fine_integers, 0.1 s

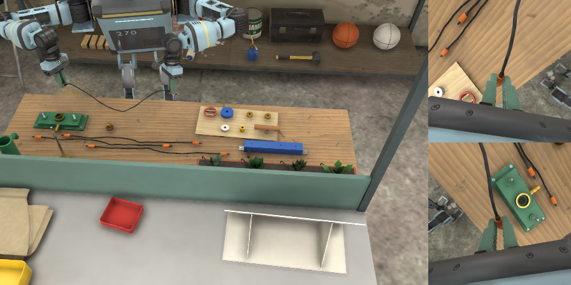R 434 -324 149, 24 7 -97, 81 -57 16, 12. L 511 139 127, 30 -10 -95, -89 -39 -25, 12. Base. Camera 1877 155 1398, -64 8 -77, 13 99 -1
43376,-32356,14896,27114,14399,3825,1184,51097,13904,12685,-25018,16814,-4754,1177,0,0,0

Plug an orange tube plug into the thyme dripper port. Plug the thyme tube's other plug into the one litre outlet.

44043,-30285,16156,27741,13636,5679,12,50792,14279,14343,-26037,15605,-6463,0,0,2,0
